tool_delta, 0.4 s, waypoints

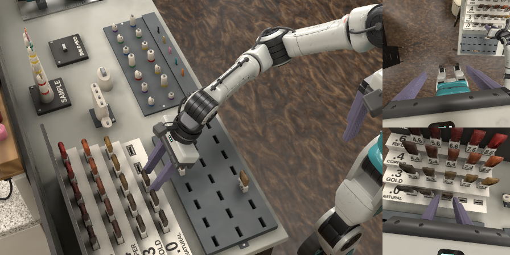R -87 1145 674, -46 86 -20, -40 0 92, 43. L 305 693 437, 0 100 0, -56 0 83, 128. Camera 1991, 1 81 59, 100 -1 0

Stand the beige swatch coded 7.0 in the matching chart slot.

R456516422500500500500 L500500500
